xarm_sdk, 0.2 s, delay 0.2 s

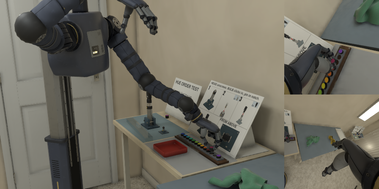R 449 -285 604, 0 0 -100, 100 0 0, 96, tips 15 -12 123, 21 106 124, 4 106 125, -13 107 122, -28 104 102. L 613 98 51, 3 1 -100, -98 -18 -4, 11, tips 16 -36 123, 24 -63 125, 6 -61 124, -11 -43 56, -22 -42 51. Base. Camera 944 -1421 705, -38 89 -25, 92 39 -4
right.set_servo_cartesian([449.1, -284.6, 604.4, -180.0, 0.0, 90.0])
right.set_gripper_position(850)
right.move_thumb(14.9, -12.0, 123.1)
right.move_index(21.1, 105.6, 124.2)
right.move_middle(3.9, 106.3, 125.3)
right.move_ring(-12.5, 106.7, 121.6)
right.move_little(-28.1, 104.4, 102.2)
left.set_servo_cartesian([613.3, 98.1, 50.8, -178.0, 0.3, -79.3])
left.set_gripper_position(101)
left.move_thumb(16.3, -35.6, 122.8)
left.move_index(24.0, -62.9, 124.8)
left.move_middle(5.6, -61.0, 124.4)
left.move_ring(-10.5, -42.5, 56.0)
left.move_little(-22.1, -42.2, 50.8)
base.move(0.0, 0.0, 0.0)

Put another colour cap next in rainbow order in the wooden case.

right.set_servo_cartesian([449.1, -284.7, 604.4, -180.0, 0.0, 90.0])
left.set_servo_cartesian([613.0, 98.1, 42.7, -177.8, 0.3, -79.3])
left.set_gripper_position(0)
left.move_thumb(17.9, -59.0, 112.6)
left.move_index(21.5, -49.4, 120.1)
left.move_middle(5.0, -49.0, 119.0)
left.move_ring(-10.3, -42.4, 56.2)
left.move_little(-21.5, -41.7, 51.0)
